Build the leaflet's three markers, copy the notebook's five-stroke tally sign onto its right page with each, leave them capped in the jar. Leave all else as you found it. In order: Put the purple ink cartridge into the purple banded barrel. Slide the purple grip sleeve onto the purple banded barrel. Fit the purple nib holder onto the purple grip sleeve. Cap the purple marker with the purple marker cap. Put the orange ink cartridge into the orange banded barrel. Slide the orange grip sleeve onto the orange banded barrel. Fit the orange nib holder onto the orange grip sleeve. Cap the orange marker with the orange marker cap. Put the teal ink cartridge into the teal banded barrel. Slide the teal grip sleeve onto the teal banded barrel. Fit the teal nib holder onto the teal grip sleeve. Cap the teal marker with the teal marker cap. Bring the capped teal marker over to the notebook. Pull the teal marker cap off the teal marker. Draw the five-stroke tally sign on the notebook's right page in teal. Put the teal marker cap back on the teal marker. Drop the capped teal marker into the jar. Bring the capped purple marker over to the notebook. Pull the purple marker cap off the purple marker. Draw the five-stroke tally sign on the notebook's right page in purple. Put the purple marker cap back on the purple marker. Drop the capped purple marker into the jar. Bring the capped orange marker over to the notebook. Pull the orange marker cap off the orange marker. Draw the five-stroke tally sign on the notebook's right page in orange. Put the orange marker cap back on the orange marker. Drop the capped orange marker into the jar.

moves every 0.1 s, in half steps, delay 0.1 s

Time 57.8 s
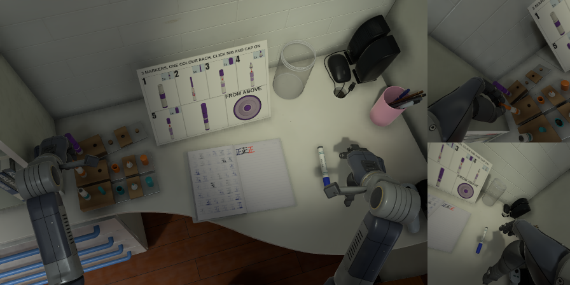C567 R580732324500600500506500600096t515488623i521606624m504606625r487607622l472604602e561735249 L410747339501600502529502404002t515462625i524444626m507446626r490459563l479461557e434721242

L501542498t500498499r500500499l500500499
L501526496t500499500i500501500m500501500l500500499
Lt500501500i500499500m500499500r500500501l500500501
Lt500502500i500498500m500497500r500500501l500500501
L503498499t500503500i500496500m500496500
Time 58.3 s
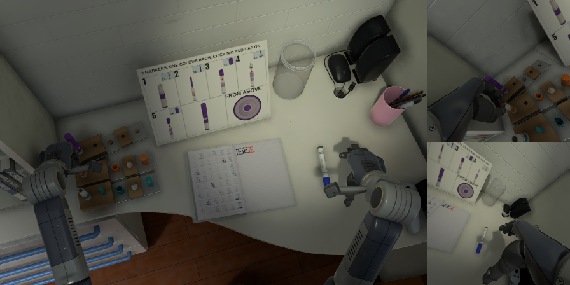C567 R580732324500600500506500600096t515488623i521606624m504606625r487607622l472604602e561735249 L410755339501600502529502404004t515464625i524443626m507446626r490459564l479461557e437725241

Lt500505500i500495500m500495500
Lt500505500i500495500m500492500r500500501l500500501
Lm500493500r500500502
Lm500496500l500500502
hold
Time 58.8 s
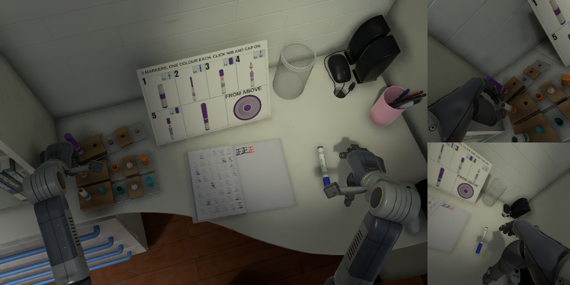C567 R580732324500600500506500600096t515488623i521606624m504606625r487607622l472604602e561735249 L410755339501600502529502404017t515469625i524437626m507437625r490459565l478461558e437725241

Lm500501500
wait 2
L503486499
L506476500t500504500i500497500m500496500e489488503
L534480507t500506500i500494500m500494500e496496505
L562494517e509508511
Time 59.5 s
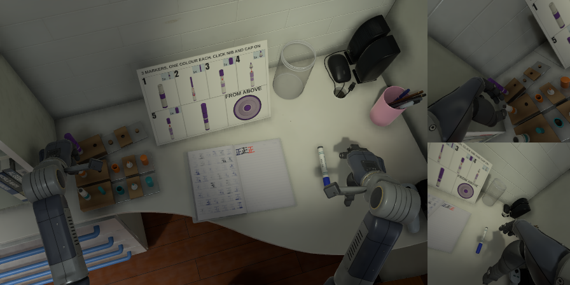C567 R580732324500600500506500600096t515488623i521606624m504606625r487607622l472604602e561735249 L411752339501600502529502404020t515471625i524436626m507435625r490459566l478461559e436724241

L575512523498500499500e516514516
L571532522e520518515
L556554517e527524507
L539568509499500502500e529524501
L524558504
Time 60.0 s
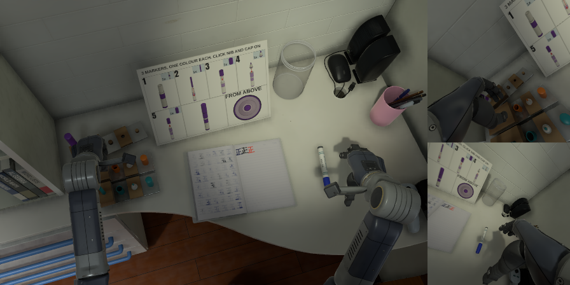C567 R580732324500600500506500600096t515488623i521606624m504606625r487607622l472604602e561735249 L429763345501600501529500404029t515475625i524431626m507431625r490459566l478461559e442729244

L516540501
L508522501500500500500
L506510500
L503504499
hold
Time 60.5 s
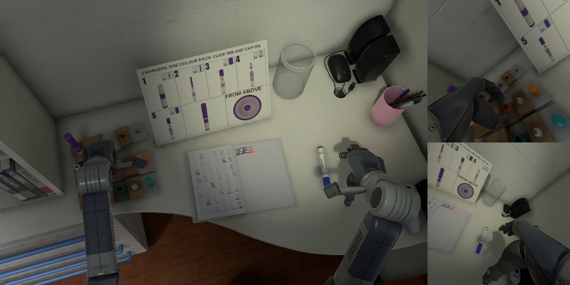C567 R580732324500600500506500600096t515488623i521606624m504606625r487607622l472604602e561735249 L431769346500600500529500404029t515475625i524431626m507431625r490459566l478461559e445731243

hold
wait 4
L503508499
L503520499
L503526499
L503524499499500502500
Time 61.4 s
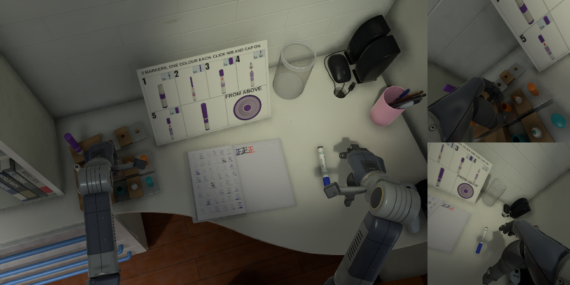C567 R580732324500600500506500600096t515488623i521606624m504606625r487607622l472604602e561735249 L431772346501600500529500404029t515475625i524431626m507431625r490459566l478461559e446732243

L503514497
hold
hold
Lt500495500i500505500m500505500
Lt500494500i500506500
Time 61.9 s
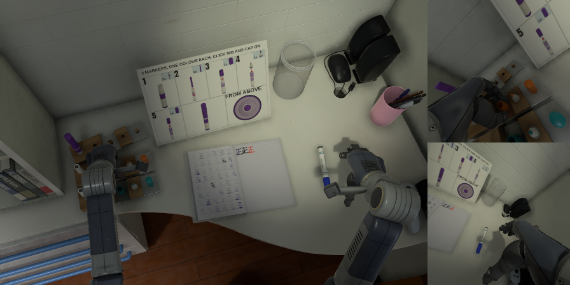C567 R580732324500600500506500600096t515488623i521606624m504606625r487607622l472604602e561735249 L431775346500600500529500404029t515475625i524431626m507432625r490459566l478461559e447733243

Lt500494500i500506500m500505500
Lt500495500i500506500m500506500
Lt500495500i500506500m500505500
Lt500495500i500506500m500506500
Lt500498499i500502499m500501499
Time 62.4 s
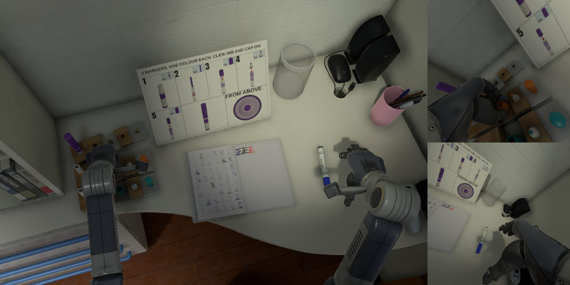C567 R580732324500600500506500600096t515488623i521606624m504606625r487607622l472604602e561735249 L431775346500600500529500404013t515468625i524440626m507440626r490459566l478461559e447733243

Lt500494498i499503499m499502499r500500499l501500499
Li499502499r500500497l501500498
Lt501493498i499503499m500503499l501500497
Li499504499r500500497
hold
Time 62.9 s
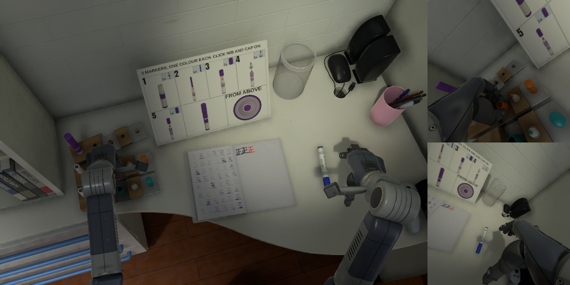C567 R580732324500600500506500600096t515488623i521606624m504606625r487607622l472604602e561735249 L431775346500600500529500404012t515467624i524440626m506440626r490460563l479461557e447733243

Lr500499498l500499498
L501494498
L501482498
L501464498
L491440497
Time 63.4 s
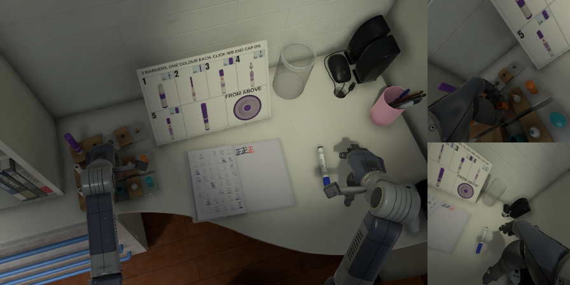C567 R580732324500600500506500600096t515488623i521606624m504606625r487607622l472604602e561735249 L431772346500600500529500404012t515467624i524440626m507440626r490459561l479460555e446732243

L481422494e466474506
L475410492e460466508
L470412488e461464508
L449436483
L427464478
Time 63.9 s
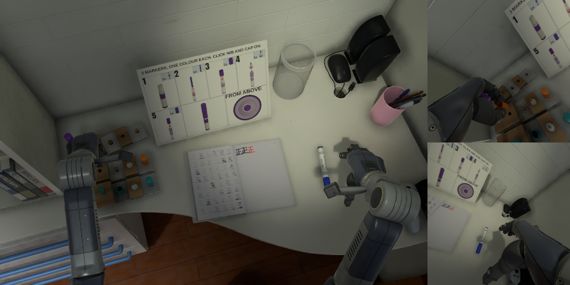C567 R580732324500600500506500600096t515488623i521606624m504606625r487607622l472604602e561735249 L424752344499600500529500404012t515467624i524440626m507440626r490459561l479460555e439726244

L433484480
L453494484
L473498491
L487498494
L495496496
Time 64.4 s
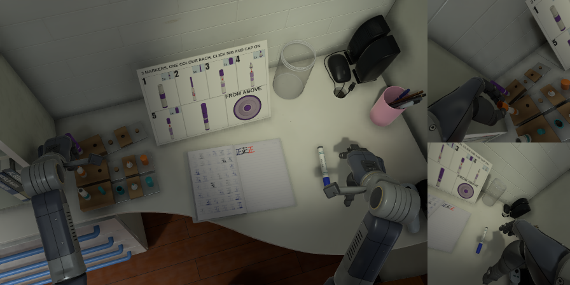C567 R580732324500600500506500600096t515488623i521606624m504606625r487607622l472604602e561735249 L410749340500600500529500404012t515467624i524440626m507440626r490459561l479460555e435722243

hold
hold
hold
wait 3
L504506495507500498500
L504512493511500497500
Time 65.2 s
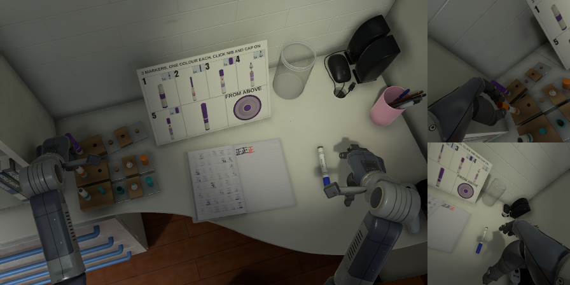C567 R580732324500600500506500600096t515488623i521606624m504606625r487607622l472604602e561735249 L410749340500600501529501404012t515467624i524440626m507440626r490459561l479460555e434722243

L504514495
L503514497
L503520499
L501524498e504504495
L501524498
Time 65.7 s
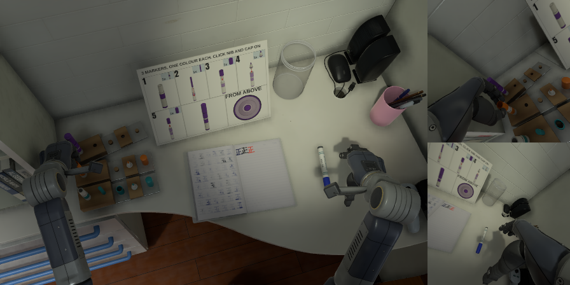C567 R580732324500600500506500600096t515488623i521606624m504606625r487607622l472604602e561735249 L410754339501600505529504404012t515467624i524440626m507440626r490459561l479460555e438725240

L501522496t500496499i500503499
L503512497t500499500i500501500m500501500
Lt500501500i500499500m500499500
Lt500502500i500497500m500497500
Lt500503500i500496500m500496500
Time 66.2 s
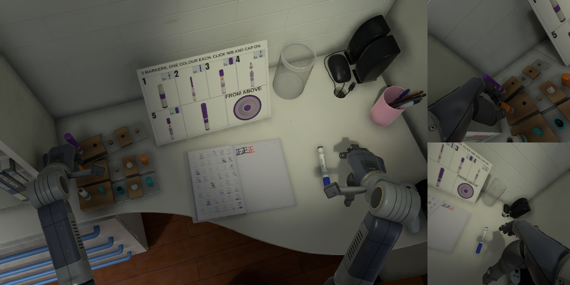C567 R580732324500600500506500600096t515488623i521606624m504606625r487607622l472604602e561735249 L410758339501600505529504404014t515469625i524440626m507439626r490459561l479460555e439727239

Lt500504500i500495500m500495500
Lt500506500i500492500m500493500r500500502l500500502
Lt500504500r500501503
Li500497500
Lr500501503l500500502
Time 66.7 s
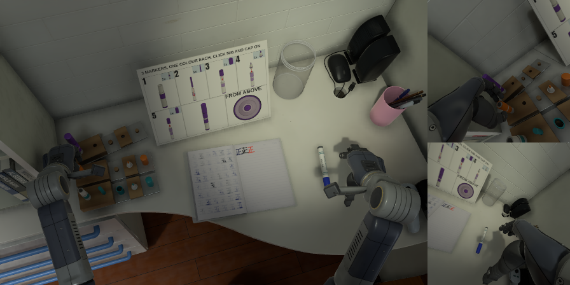C567 R580732324500600500506500600096t515488623i521606624m504606625r487607622l472604602e561735249 L410759339501600505529504404029t515475625i524431626m507431626r490459563l479460557e439727239

hold
Lr500500502
Ll500501501
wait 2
L501484498l501501501
L506472500t500497500i500504500m500504500
L539468511t501495499i499505499m500503499r500500499l501500500
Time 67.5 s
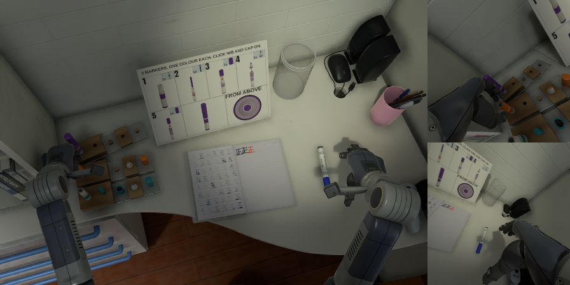C567 R580732324500600500506500600096t515488623i521606624m504606625r487607622l472604602e561735249 L410757339501600505529504404029t515475625i524431626m507431626r490460566l479461559e439726240

L573474520497500501500t500497500i500503500m500503500r499500500
L593486525i500501500e507504523
L595502525496500501500r500500501
L585532522496502501500
L571558520496502501500
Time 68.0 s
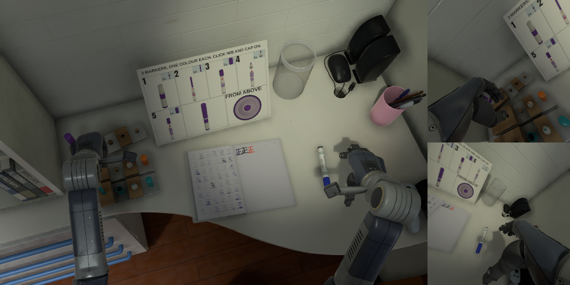C567 R581732324500600500506500600096t515488623i521606624m504606625r487607622l472604602e561736249 L430754345500600502529502404022t515472625i524435626m507434626r490460566l479461559e440727244

L551556513
L532542506
L518524504500500500500
L510512501
hold
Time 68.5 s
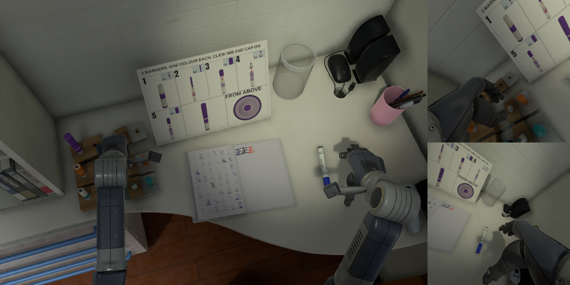C567 R580732324500600500506500600096t515488623i521606624m504606625r487607622l472604602e561735249 L440766348500600500528500404022t515472625i524435626m507434626r490460566l479461559e446732246

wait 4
L503498499
hold
hold
hold
L501510496
L501524496e501502498
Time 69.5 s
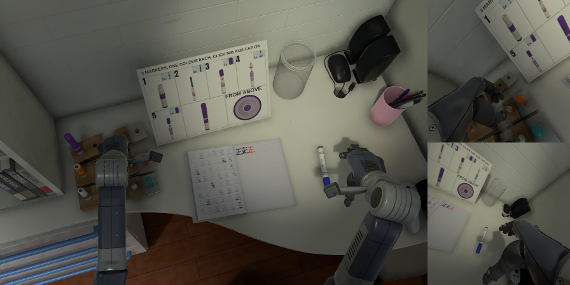C567 R580732324500600500506500600096t515488623i521606624m504606625r487607622l472604602e561735249 L441767348500600500528500404022t515472625i524435626m507434626r490460566l479461559e447732246

L501528498
L501526498
L503528499
L503526499
L503514499
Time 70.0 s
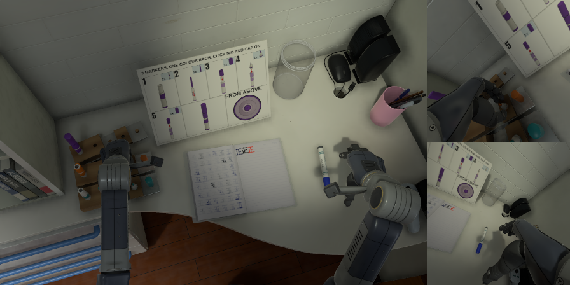C567 R580732324500600500506500600096t515488623i521606624m504606625r487607622l472604602e561736249 L441775348500600500528500404022t515472625i524435626m507434626r490460566l479461559e448733245

hold
hold
L501498498500498500500t500495500i500506500m500505500
Lt500494500i500507500m500506500
Lt500494500i500507500m500506500
Lt500495499i500508499m500506499
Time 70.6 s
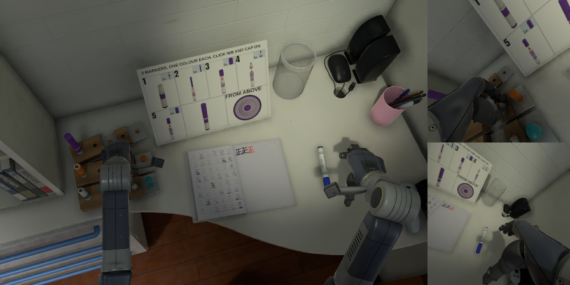C567 R580732324500600500506500600096t515488623i521606624m504606625r487607622l472604602e561736249 L440776348500600500529500404012t515467625i524441626m507439626r490460566l479461559e449734245

Lt500495500i500507500m500506500
Lt500497500m500506500
Lt500498499i499502499m500501499
Lt501493498i499503498m499502498r500500498l500500499
Lt501493497r500500497l500500497
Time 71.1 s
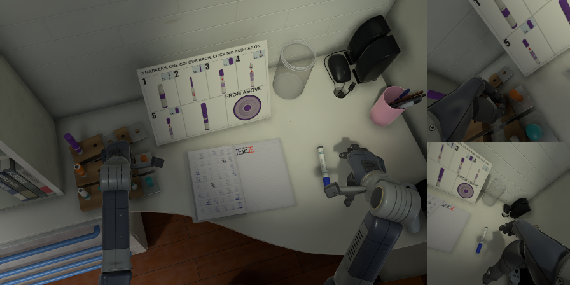C567 R580732324500600500506500600096t515488623i521606624m504606625r487607622l472604602e561736249 L440776348500600500529500404006t514466625i524446626m507443626r490460566l479461559e449734245

Lt501492498i499505499m499504499
Lr500500497
Li499506498m500504498r500500497l500500498
hold
hold
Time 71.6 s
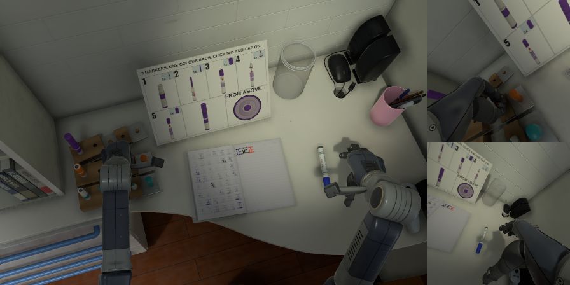C567 R580732324500600500506500600096t515488623i521606624m504606625r487607622l472604602e561736249 L441776348500600500529500404004t514464624i525446626m506444626r490460562l479461556e449734245

Lm500504498r500499498l500499498
L503486497
L503466497
L493446496
L479432493
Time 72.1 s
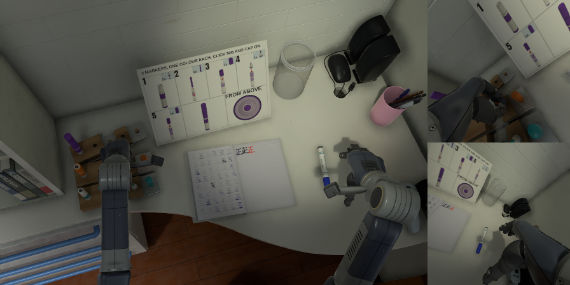C567 R580732324500600500506500600096t515488623i521606624m504606625r487607622l472604602e561736249 L441771348500600500529500404004t514464624i525447626m506444625r490459559l478460553e449734245

L468424489e464472507
L464420488e460466508
L453428484
L437448479t503493498r499499499
L425470477
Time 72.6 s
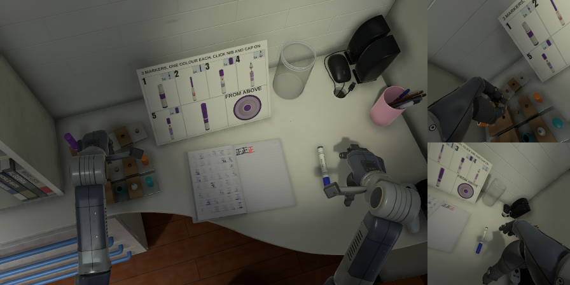C567 R580732324500600500506500600096t515488623i521606624m504606625r487607622l472604602e561736249 L430752345500600500529500404004t514464624i525447626m506444625r490459559l478460553e440727246

L420488475
L427496478
L447498482e484484490
L468498489499500502500
L484498492
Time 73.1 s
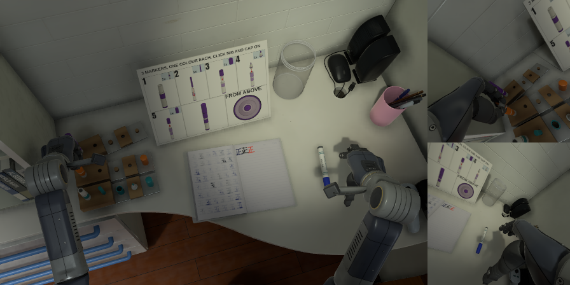C567 R580732324500600500506500600096t515488623i521606624m504606625r487607622l472604602e561735249 L411750340500600500529500404003t515464624i525447626m506444625r490458559l478460553e435723243

L493498496
hold
hold
hold
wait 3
L506500496508500507500
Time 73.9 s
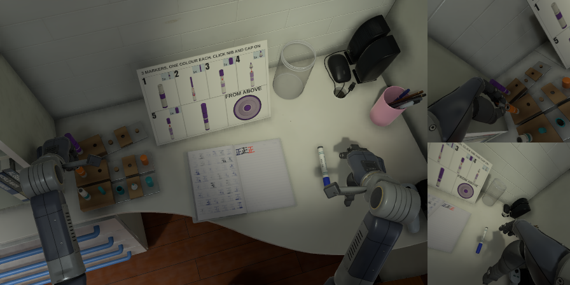C567 R580732324500600500506500600096t515488623i521606624m504606625r487607622l472604602e561735249 L410750340500600500529500404003t515464624i525447626m506444625r490458559l478460553e435722242

L508502494514500515500
L506502494511500512500
hold
hold
hold
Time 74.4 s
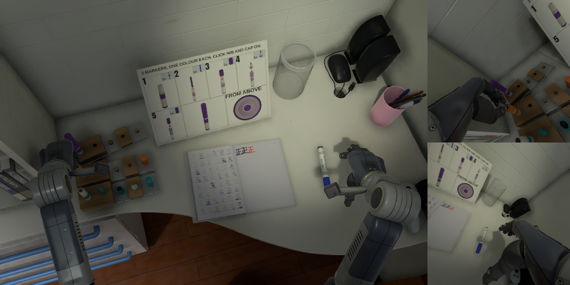C567 R581732324500600500506500600096t515488623i521606624m504606625r487607622l472604602e561735249 L410751339493599507529509405003t515464624i525447626m506444625r490458559l478460553e438726239

L503498499
hold
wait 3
L501500498
L501504498
L503508497
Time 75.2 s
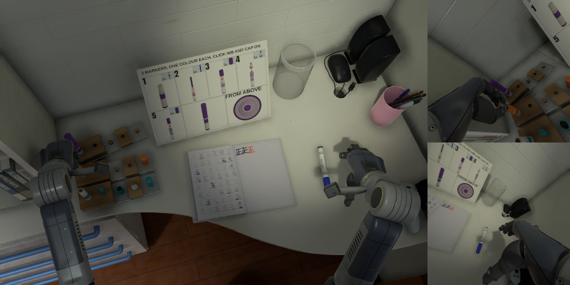C567 R580732324500600500506500600096t515488623i521606624m504606625r487607622l472604602e561735249 L410751339493600507529508405003t515464624i525447626m506444625r490458559l478460553e438726239

L503510497
L501510498
L501508498
hold
L501500498
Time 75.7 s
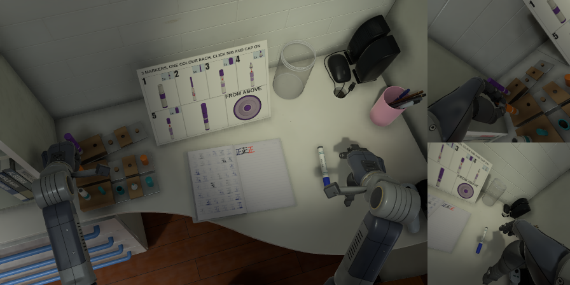C567 R580732324500600500506500600096t515488623i521606624m504606625r487607622l472604602e561735249 L410754339493600507529508405003t515464624i525447626m506444625r490458559l478460553e439727239

hold
hold
L503502499t503491497i498506498m500503499
L503506497t503486495i497509497m500505498
L503510497t504482494i496511496m500507497r500499499l500499499
L501514496t503482494r500499498
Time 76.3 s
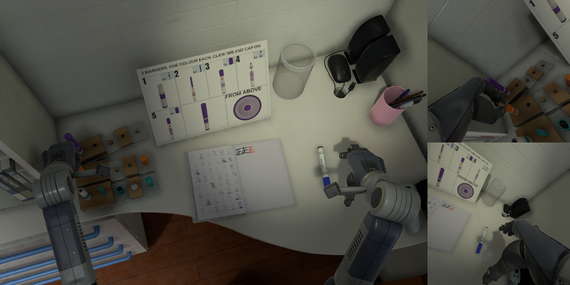C567 R581732324500600500506500600096t515488623i521606624m504606625r487607622l472604602e561735249 L410754339493599507529509405003t515463624i525447626m506444625r490458559l478460553e440727238

L501518498l500499498
L501520498r500499498
L503520497
hold
hold
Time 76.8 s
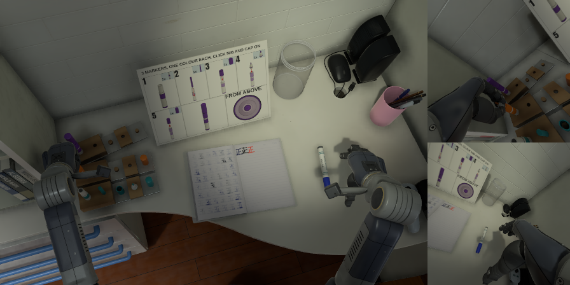C567 R581732324500600500506500600096t515488623i521606624m504606625r487607622l472604602e561735249 L410755339492599508529510405002t515463624i523447626m507445624r490457556l478458551e440728238

L501508496t503484494i498510496m499506498
L501500496t502488496i499507497m500504499
L503498499t501496499i499502499m500501499
Lt500501500i499499500m500499500
Lt500502500i499498500m500498500
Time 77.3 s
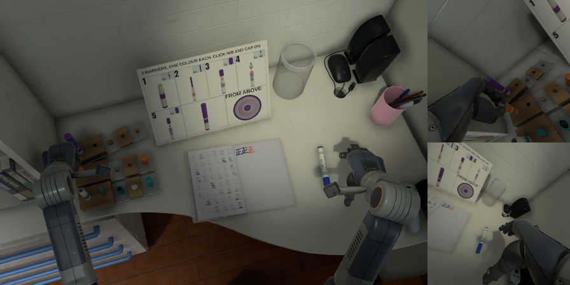C567 R580733324500600500506500600096t515488623i521606624m504606625r487607622l472604602e561735249 L410754339493600507529509405003t515463624i524446626m507445625r490457556l478458551e440727239

Lt500503500i500497500m500497500
Lt500504500i500496500m500496500
Lt500508500i500488499m500490500r500502503l501502502
Lt501505500i500490499m500493500r500503504l501503503
Li500494499r500502507l500501504
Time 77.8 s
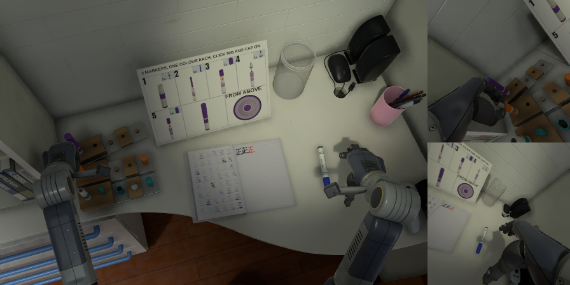C567 R580732324500600500506500600096t515488623i521606624m504606625r487607622l472604602e561735249 L410755339493600506529508405014t514469624i524440626m506439625r490457557l478459551e440727239

Li500499500m500500501l500501503
Lr500501503
Lr500500502l501500502
Li500501500r500500502l501500502
hold
Lr500500502l500500502
L501494496
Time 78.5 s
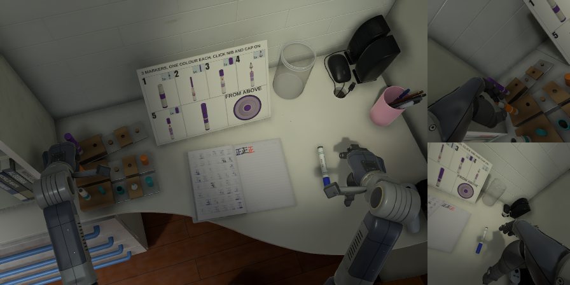C567 R580732324500600500506500600096t515488623i521606624m504606625r487607622l472604602e561735249 L410755339493600507529508405022t515472624i524435625m506435626r490460565l479461557e440727239

L501472498l500500502
L506456500t500504500i500496500m500495500
L533478509499500497500t500505500i500495500e492492510
L564512517497500497500e506506513
L582532521497500497500
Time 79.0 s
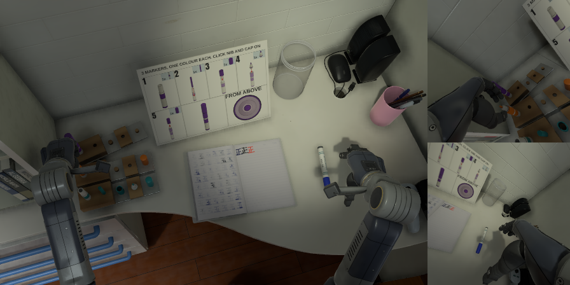C567 R580732324500600500506500600096t515488623i521606624m504606625r487607622l472604602e561735249 L413749340494600506529508405028t515475624i524432625m506431626r490460566l479461560e438726240

L587536525497500497500
L585536524495502496500
L585534522496502494500
L585534522497500495500e521512524
L583534522497500497500e519508525
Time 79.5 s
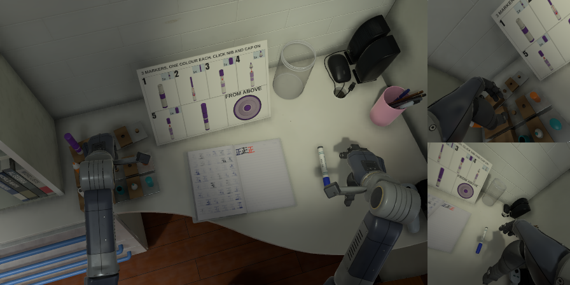C567 R580732324500600500506500600096t515488623i521606624m504606625r487607622l472604602e561736249 L435759347497600502528503404031t515477624i524430625m507430626r490460566l479461560e445731245

L564526517497500497500e514506522
L545518511e511504516
L525510506
L514504503
L506500500
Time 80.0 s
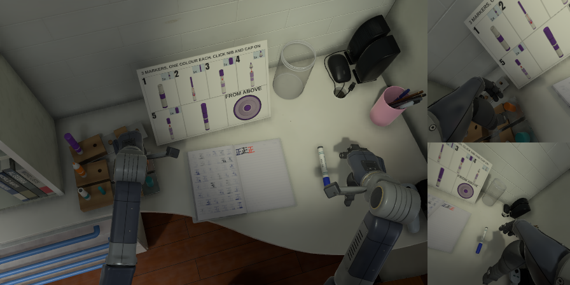C567 R580732324500600500506500600096t515488623i521606624m504606625r487607622l472604602e561735249 L451766351500600500528500404031t515477624i524430625m507430626r490460566l479461560e449732250

hold
hold
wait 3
L501510496
L501524496
L503530497
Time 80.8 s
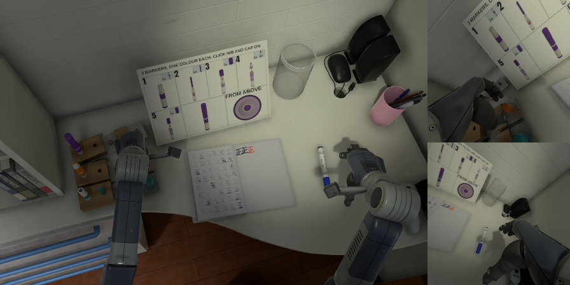C567 R580732324500600500506500600096t515488623i521606624m504606625r487607622l472604602e561735249 L451767351500600500528500404031t515477624i524430625m507430626r490460566l479461560e449733250

L503526499
L503514499500500500500
L503504499
hold
Lt500496500i500504500m500505500
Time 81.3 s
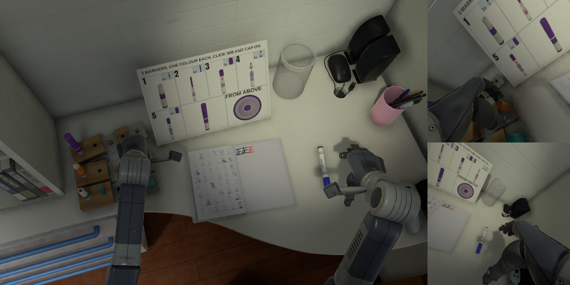C567 R580732324500600500506500600096t515488623i521606624m504606625r487607622l472604602e561735249 L451773351500600500528500404031t515477624i524430625m507430626r490460566l479461560e451734249

Lt500495500m500506500
Lt500495500i500504500m500506500
Lt500496500i500505500m500506500
Lt500496500m500506500
Lt500496500i500505500m500506500
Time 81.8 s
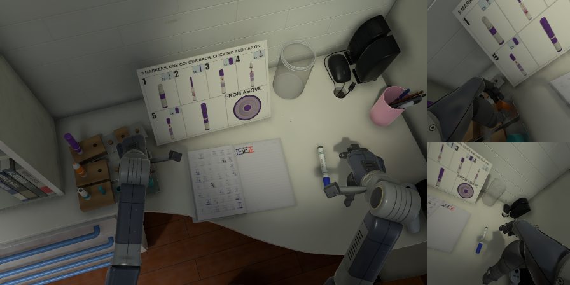C567 R580732324500600500506500600096t515488623i521606624m504606625r487607622l472604602e561736249 L451773351500600500528500404020t515471624i524435625m506437626r490460566l479461560e451734249

Lt500496500i500505500m500506499
Lt500501500i500505500m500501499
Lt500497499i500501499m500502499
Lt500492498i499501499m500503499r500500498l500500498
Lr500500497l501500497
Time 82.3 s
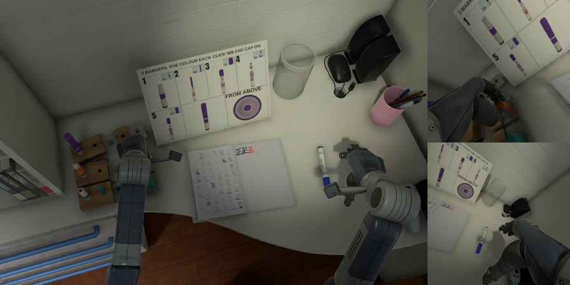C567 R580732324500600500506500600096t515488623i521606624m504606625r487607622l472604602e561735249 L451773351500600500528500404014t515470625i524440626m507442625r490460566l479461560e451734249

Lt500494498
Lt500495499i500503499r500500497l501499497
Lr500500497
hold
L501494498r500499498l500499498
